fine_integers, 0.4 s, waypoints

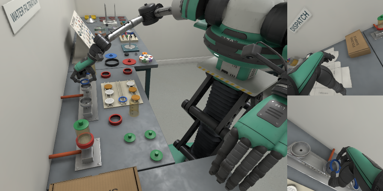R 511 -441 95, 0 0 -100, 93 -37 0, 25, tips 16 19 107, 16 74 108, 6 45 64, -10 43 57, -21 41 52. L 440 270 287, 1 0 -100, -100 0 -1, 96, tips 15 12 123, 21 -106 124, 4 -106 125, -13 -107 122, -28 -104 102. Camera 714 330 585, -48 -64 -60, -82 57 3
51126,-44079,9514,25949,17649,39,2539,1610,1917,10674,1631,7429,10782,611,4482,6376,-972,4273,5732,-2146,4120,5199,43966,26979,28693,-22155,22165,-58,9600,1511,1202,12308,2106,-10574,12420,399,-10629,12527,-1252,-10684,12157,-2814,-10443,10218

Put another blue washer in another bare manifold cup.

51124,-44105,8027,25155,18766,40,989,1614,2329,10572,1708,6985,10656,613,4480,6385,-983,4294,5678,-2151,4130,5168,43959,26975,28696,-22154,22163,-58,9600,1511,1202,12308,2106,-10574,12420,399,-10629,12527,-1252,-10684,12157,-2814,-10443,10218
